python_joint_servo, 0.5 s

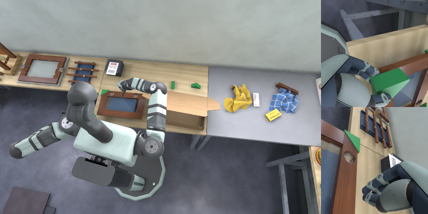R joints 97 -6 55 81 22 4 -62, 468 160 124, 0 1 -100, 44 90 0, 0, tips 13 35 103, 20 42 105, 4 40 104, -9 35 50. L joints 94 132 34 123 16 -18 30, 235 330 105, 80 -61 0, 0 1 100, 22, tips 13 -21 104, 20 -55 105, 5 -55 105, -8 -35 47. Torso joints 781. Base. Camera -86 -335 1397, 36 14 -92, 28 -96 -4
right.servo_j([1.702, -0.110, 0.963, 1.408, 0.385, 0.070, -1.089])
right.gripper.move(0.000)
right.move_thumb(0.013, 0.035, 0.103)
right.move_index(0.020, 0.042, 0.105)
right.move_middle(0.004, 0.040, 0.104)
right.move_ring(-0.009, 0.035, 0.050)
left.servo_j([1.646, 2.312, 0.585, 2.154, 0.287, -0.309, 0.520])
left.gripper.move(0.022)
left.move_thumb(0.013, -0.021, 0.104)
left.move_index(0.020, -0.055, 0.105)
left.move_middle(0.005, -0.055, 0.105)
left.move_ring(-0.008, -0.035, 0.047)
torso.move(0.781)
base.move(0.000, 0.000, 0.000)

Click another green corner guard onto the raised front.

right.servo_j([1.639, -0.119, 0.953, 1.374, 0.371, 0.094, -1.127])
right.move_thumb(0.012, 0.036, 0.102)
right.move_index(0.020, 0.040, 0.105)
right.move_middle(0.004, 0.040, 0.105)
left.servo_j([1.713, 2.298, 0.484, 2.090, 0.263, -0.317, 0.478])
left.gripper.move(0.008)
left.move_thumb(0.015, -0.043, 0.097)
left.move_index(0.018, -0.043, 0.102)
left.move_middle(0.005, -0.044, 0.101)
torso.move(0.778)
